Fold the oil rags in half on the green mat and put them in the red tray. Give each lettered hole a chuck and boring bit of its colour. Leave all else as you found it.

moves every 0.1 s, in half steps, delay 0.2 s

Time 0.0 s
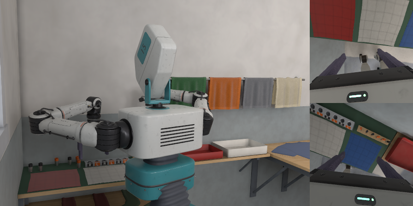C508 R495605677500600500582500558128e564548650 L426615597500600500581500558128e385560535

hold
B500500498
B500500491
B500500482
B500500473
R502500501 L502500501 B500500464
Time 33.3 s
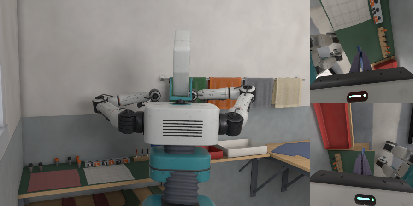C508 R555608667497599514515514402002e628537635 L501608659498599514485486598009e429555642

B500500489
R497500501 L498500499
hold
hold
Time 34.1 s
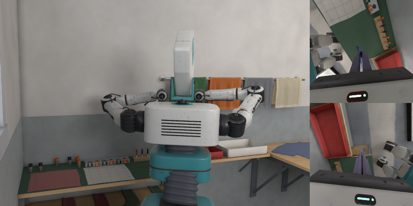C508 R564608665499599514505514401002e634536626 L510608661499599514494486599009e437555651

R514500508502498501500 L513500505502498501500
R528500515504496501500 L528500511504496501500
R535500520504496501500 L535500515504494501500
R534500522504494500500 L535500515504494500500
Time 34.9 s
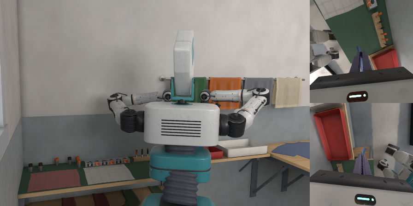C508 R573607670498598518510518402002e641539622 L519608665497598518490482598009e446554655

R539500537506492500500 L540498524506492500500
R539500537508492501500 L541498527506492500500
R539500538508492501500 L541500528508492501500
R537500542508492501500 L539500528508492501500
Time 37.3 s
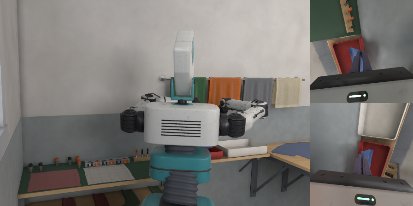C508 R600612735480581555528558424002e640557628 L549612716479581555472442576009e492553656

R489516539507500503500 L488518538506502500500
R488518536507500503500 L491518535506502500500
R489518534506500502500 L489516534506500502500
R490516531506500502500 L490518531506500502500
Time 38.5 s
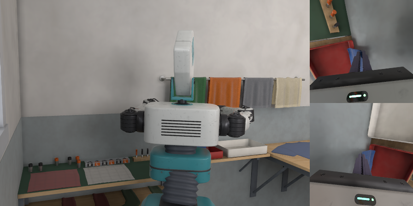C508 R594620754477574563526567430002e626566638 L543620735477574563474433569009e493560656

hold
hold
hold
hold
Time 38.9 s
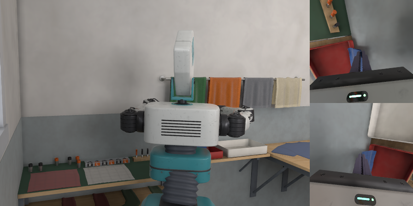C508 R594620753477574563526567430002e626566638 L543620734477574563474433570007e493560656

hold
hold
hold
hold
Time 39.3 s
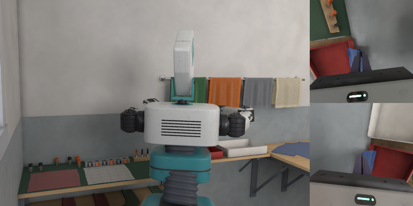C508 R594620753477574563526567430002e626566638 L543620734477574563474433570007e493560656

hold
R500500500500498500500
R501508498498498499500 L498508499498500499500
R500516496496500500500 L500516496496500499500
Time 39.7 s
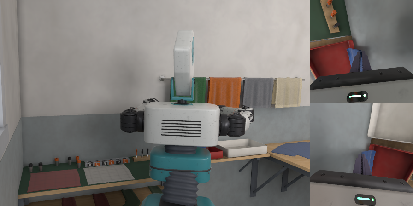C508 R594620753477574563526567430002e626566638 L543620734477574563474433570007e493560656

R500518494494500500500 L502520494494498498500
R504516491493500497500 L504518491493498497500
R506516483491500496500 L506516483491500496500
R509514478491500496500 L507514477489500496500
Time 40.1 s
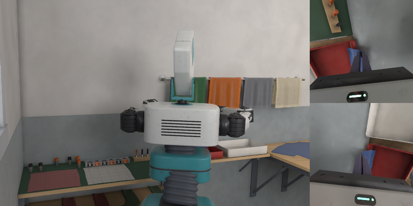C508 R594623753477576560526565428002e625567638 L543623734477576561473435571007e493561656

R510514474489500496500 L508514473488500498500
R511516472489500496500 L511516470488500498500
R511520470487500495500 L511520472489500496500
R511522472487500495500 L511522472487500495500
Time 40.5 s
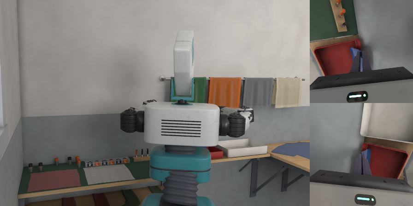C508 R596626748479581554528558424002e626566638 L545626729479581554471442576007e493562657

R508522473489500496500 L508522473487500495500
R510524474487500495500 L508524473487500495500
R510526474487500495500 L508526473487500495500
R508528473487498495500 L510526474487500495500
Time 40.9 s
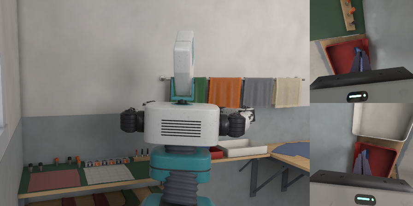C508 R598631742482586547530550419002e628566637 L547631723482587547470450581007e493564657

R510528474487500495500 L509526476489500496500
R509526476486500497500 L509526478489500496500
R507526477487500495500 L507528477489500496500
R508526479489500496500 L508528479489500496500
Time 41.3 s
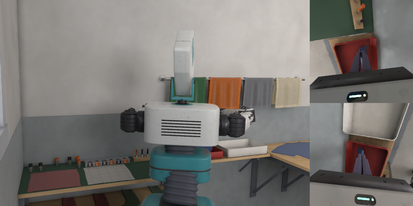C508 R601636736485591538532541415002e627567637 L549636717486591538468459586007e493567657

R507526481489500496500 L507526481488500498500
R507526481491500496500 L507524481490500498500
R506526483493500497500 L505524482493500497500
R506524485493500497500 L506524485494500498500
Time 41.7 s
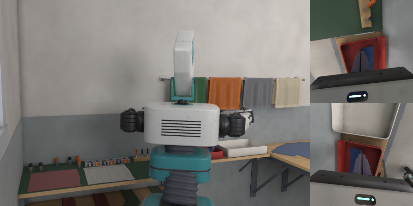C508 R602642731488595530533532411002e625568638 L551642713489595530467468589003e493570657

R503520486494500498500 L505520487494500498500
R504518489494500498500 L505518487494500498500
R506516490 L504518489
R503516493496500499500 L503516493496500499500
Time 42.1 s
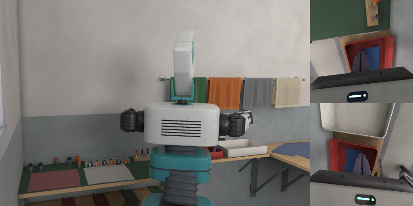C508 R603647728490596525534527410002e625570638 L552647710490596526467472590003e494573656

R502510494 L501508496
hold
L501504498
hold
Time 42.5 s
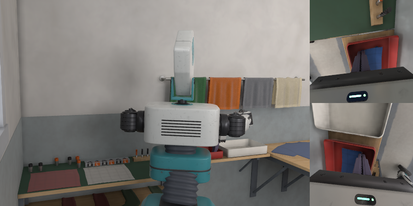C508 R604650726491597523534524409002e625571639 L553650708491597523466475591003e494574656

R500500500500500500517 L499502497500500500516
R499496502 L498498499
R499490502500500500520 L499492502498500499520
R500484500 L499484502
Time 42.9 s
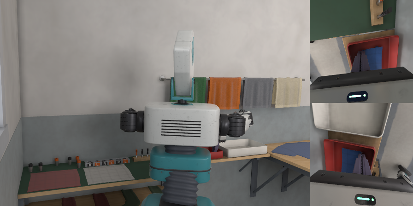C508 R604650726491597523534525409002e625571638 L553650707491597523466475591005e494574656

R501480498 L501478498500500500500
R501478496 L501478496
R501476496 L501478496
R501476496 L501476496
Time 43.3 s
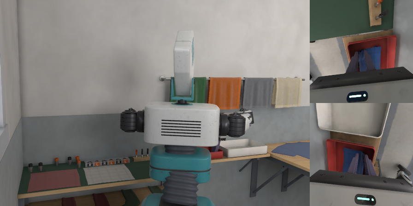C508 R604647726491597523534525409022e626570638 L553647707492597523466476591023e493573656

R501474496 L501474496
R502472494 L501474496
R500474494 L502474494
R503474493498500499500 L503474493
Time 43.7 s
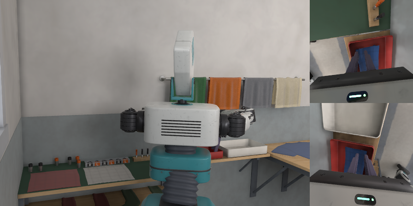C508 R605642725491597523534525409022e628567637 L553642706492597523466476591023e493570657

R503474493 L502476490
R500476489498500499500 L500476489498500499500
R499478487 L499476487
R497478486498500499500 L497478486498500499500
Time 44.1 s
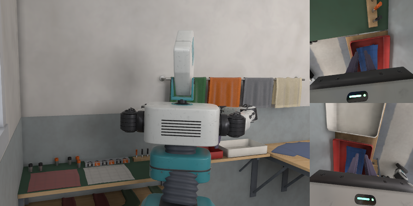C508 R605636724491597522534524409022e629564636 L554636705492597523466476591023e492567657

R498480484 L496480483
R496482483498500499500 L496482483497500501500
R494482483e508480495 L496482483
R496486483497500501500 L496484483498500499500
